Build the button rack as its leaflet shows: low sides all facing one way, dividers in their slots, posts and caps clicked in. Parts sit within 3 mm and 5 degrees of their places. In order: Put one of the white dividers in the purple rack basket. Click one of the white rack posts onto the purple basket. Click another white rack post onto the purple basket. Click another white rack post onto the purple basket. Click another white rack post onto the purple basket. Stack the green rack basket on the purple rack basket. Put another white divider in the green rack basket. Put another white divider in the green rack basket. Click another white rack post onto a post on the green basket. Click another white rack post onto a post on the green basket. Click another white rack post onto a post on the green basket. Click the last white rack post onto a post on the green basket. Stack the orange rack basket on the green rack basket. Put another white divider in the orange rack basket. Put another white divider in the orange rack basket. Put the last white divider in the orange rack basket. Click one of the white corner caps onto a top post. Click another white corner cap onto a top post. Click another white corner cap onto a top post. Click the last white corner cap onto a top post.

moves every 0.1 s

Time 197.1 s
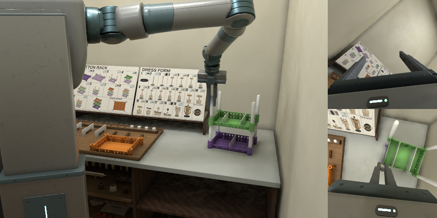C517 R561603604508596526596500472015e564495514 L357571615537463586538422450128e309608477

R499514498
R499511499
R499510499e501506503
R500510499
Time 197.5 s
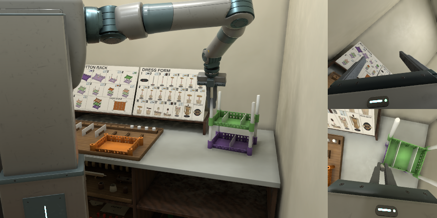C517 R561605604508596527596500472015e564495515 L357571615537463585538422450128e309608477

R500509499
R500503499
R500497499
R500494499
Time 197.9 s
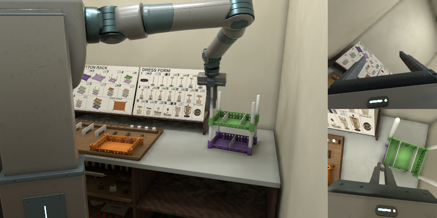C517 R561605604508596526596500472015e564496515 L357571615537463586538422450128e309608477

hold
R499494498
hold
hold
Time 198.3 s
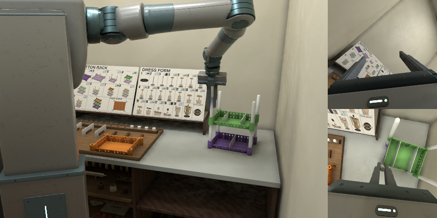C517 R561604604507596526596500472015e564496514 L357571615537463586538422450128e309608477

R499497499
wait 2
R499501499
R500503499501500499515
R500504499
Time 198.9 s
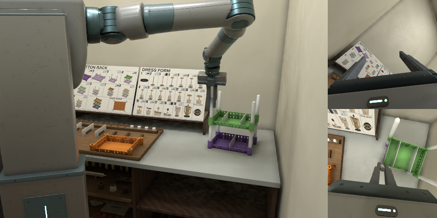C517 R561605604507596526596500472023e564496514 L357571615537463586538422450128e309608477

hold
R499500498500500500500
hold
hold
R499499499
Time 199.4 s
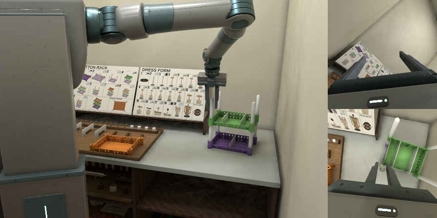C517 R561605604507596526596500472030e564496515 L357571615537463586538422450128e309608477

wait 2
R499490499
R499481499
R499467499
R496459499e498494483
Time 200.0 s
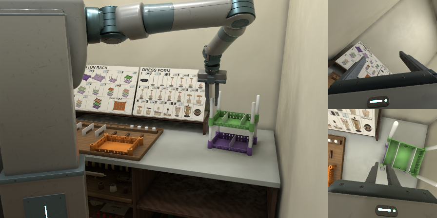C517 R561602604507596526596500472030e564494513 L357571615537463586538422450128e309608477

R481459499499500500500
R463468500498500501496
R446487500497500501500
R436506500496500501500
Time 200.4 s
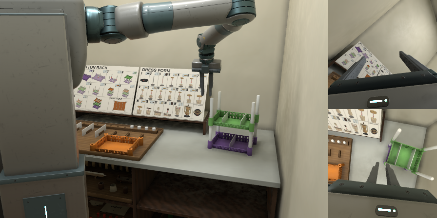C517 R551590604507597524596500472026e564493511 L357571615537463585538422450128e309608476

R433519500496500501500e503515535
R432525500496500501500
R432527500497500502500
R431527500497500502500
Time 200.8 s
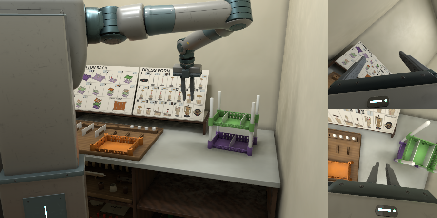C517 R529597604506598520596500472026e564498524 L357571615537463586538422450128e309608477

R431528499496500502500
R431527500496499501500
R432528500496499501500
R432528500497500501500
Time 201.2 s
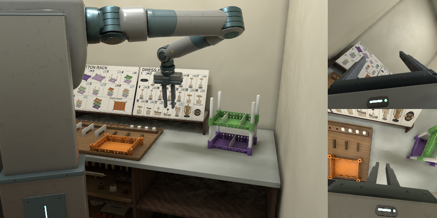C517 R507607605505599516596499472026e562507544 L357571615537463586538422450128e309608477

R432528499497500502500
R432527499496500502500
R432527499496500502500e468537566
R431527500496500501500
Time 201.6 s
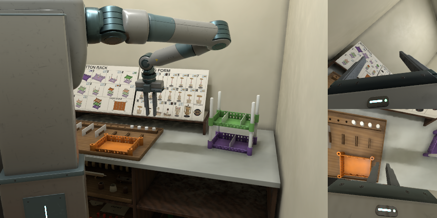C517 R484617604503599511596500472026e554519565 L357571615537463586538422450128e309608477

R431527500497500501500
R432527500497499501500
R432527499497500501500
R432527500496500502500
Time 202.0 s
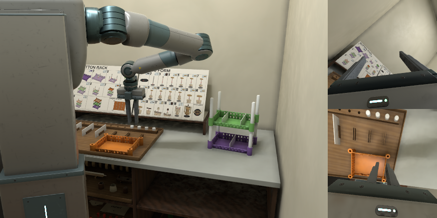C517 R461626605503600507596500472026e539533585 L357571615536463586538422450128e309608477

R432527500496500502500
R433527500e442536539
R436526499497500501500
R441524499497500501500
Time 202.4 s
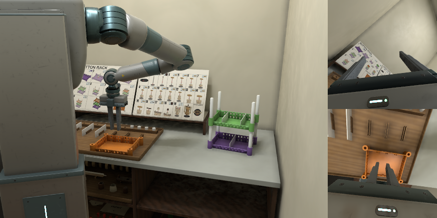C517 R439636605501600503596500472026e520545599 L357571615536463586538422450128e309608476

R450520499
R460516499498500501500
R472511499
R481507499
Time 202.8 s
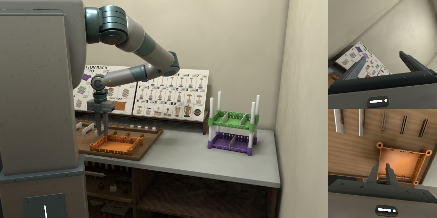C517 R425642605501600500596499472026e506553604 L357571615536463586538422450128e309608476

hold
R495501500
hold
hold
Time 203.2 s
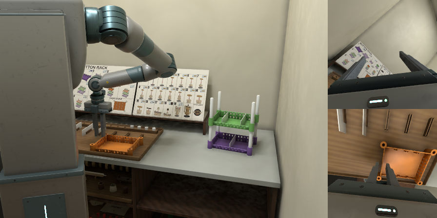C517 R422643605500600500596500472026e503554605 L357571615537463586538422450128e309608476

R500499499
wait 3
R501500499
hold
hold
R501499499
hold
hold
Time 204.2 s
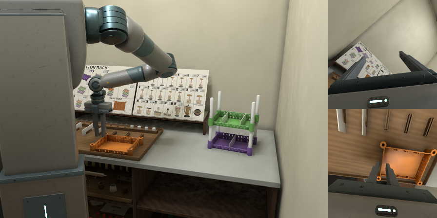C517 R422643605500600500596500472026e504554605 L357571615537463586538422450128e309608476

hold
R500505500500499501500
R499512500
R500525500
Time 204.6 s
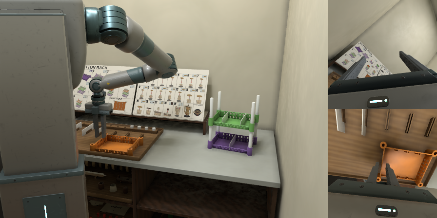C517 R422646605500600500596500473026e504555604 L357571615537463586538422450128e309608476

R499532499500500500500
R500529499
R499518499
R500508500
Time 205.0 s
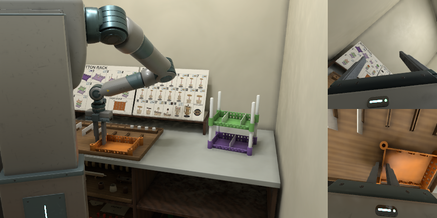C517 R422654605500600500596500473026e502559603 L357571615537463586538422450128e309608476

hold
hold
R500499499500500500474
hold
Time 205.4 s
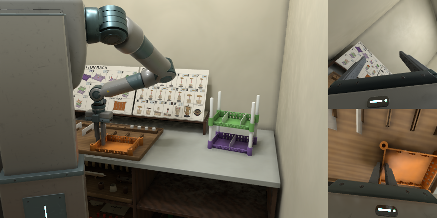C517 R422655605500600500596500473004e502559603 L357571615537463586538422450128e309608476

hold
hold
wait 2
R500491499
R500482499
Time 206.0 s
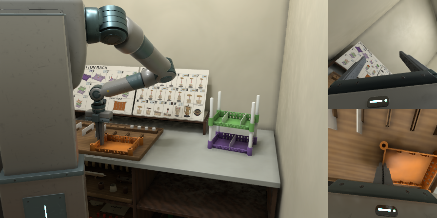C517 R422654605500600500596500473003e502559603 L357571615537463586538422450128e309608476

R501468500
R505458500
R518452502
R534452504500501499500
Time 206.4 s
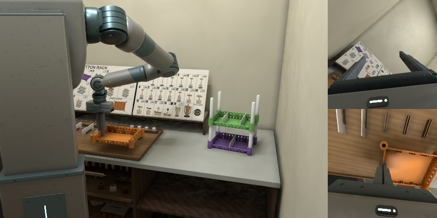C517 R425641606500600500596500473003e506553604 L357571615537463586538422450128e309608476

R548455506
R556458506500502500500e551459481
R558459507500502500500e553458476
R559460507e550458472
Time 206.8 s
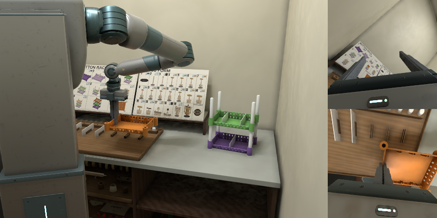C517 R443627608499600500596501471003e523540598 L357571615537463585538422450128e309608476

R558461507499502499500
R559461507
R558460507499502499500
R559460507500502499500
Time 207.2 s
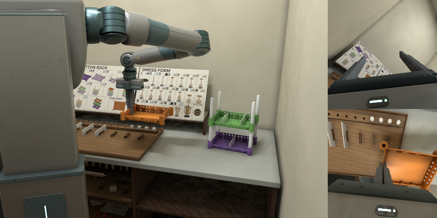C517 R463614611499600500595501469003e540527586 L357571615537463586538422450128e309608476

R559460508500502499500
R559460508500502499500
R558460508
R558460507500502499500
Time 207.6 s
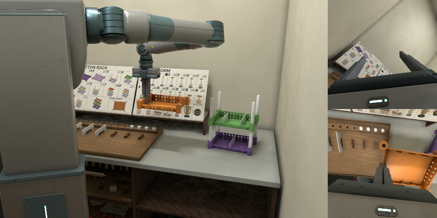C517 R483601615499600500594501467003e552517571 L357571615537463586538422450128e309608476

R558461507500502499500
R559462507500502499500
R561465508500502499500
R563471508500502499500
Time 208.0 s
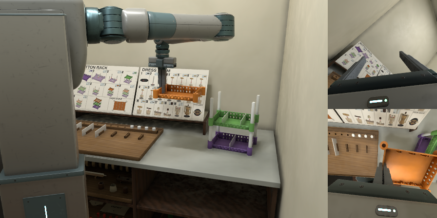C517 R503589618499600500594501465003e558510556 L357571615537463586538422450128e309608476

R566479508500502499500
R568486508500502499500
R570490508500502499500
R570492509500503499500
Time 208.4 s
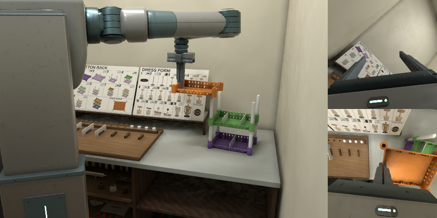C517 R523585621499600500593501463003e562506546 L357571615537463586538422450128e309608477

R569492509
R569492509500503498500e502501491 Le500500500
R569492509
R569492509500502498500
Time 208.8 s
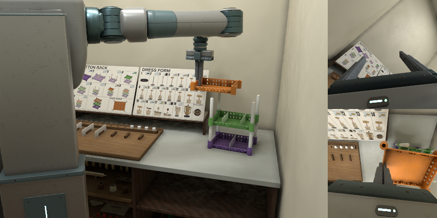C517 R549582625499600499592501461003e563505542 L357571615537463586538422450128e309608477

R565495508500502499500
R559499507
R549505505500502498500
R540508504
